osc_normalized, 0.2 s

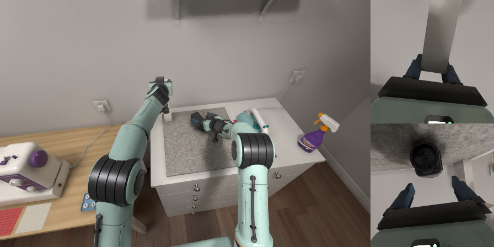R 621 -196 97, 83 31 -46, -35 94 0, 94. L 671 -2 318, 93 -10 -36, 10 99 0, 49. Camera 32 -12 753, 65 -10 -76, -15 -99 0

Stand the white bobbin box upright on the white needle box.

[0.000, 0.000, 0.000, 0.000, 0.000, 0.000, -1.00, 0.115, -0.015, -0.010, 0.000, 0.000, 0.000, 0.00]
